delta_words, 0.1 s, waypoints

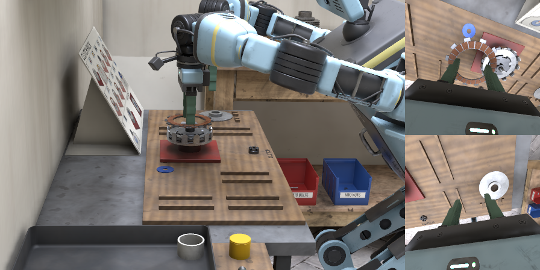R 39 463 1895, 0 100 0, -6 0 100, 52. L -19 457 1540, 0 100 -1, -13 1 99, 55. Base. Camera 1374, 1 31 95, 100 -3 0

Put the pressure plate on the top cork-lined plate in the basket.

R right 11 down 23 away 47 tipaway 0 L down 5 away 51 tipaway 0 open 5 B500500500
